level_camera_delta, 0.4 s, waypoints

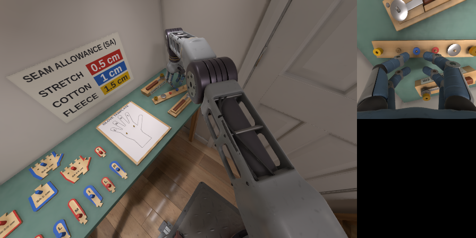R -18 509 634, 0 100 -1, -84 0 -55, 28, tips 18 -22 147, 18 22 146, -18 22 146, -18 -22 147. Camera 573, 0 82 58, 100 0 0

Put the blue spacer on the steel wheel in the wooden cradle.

R500534501500500500499t500499500i500500500m500501500r500499500
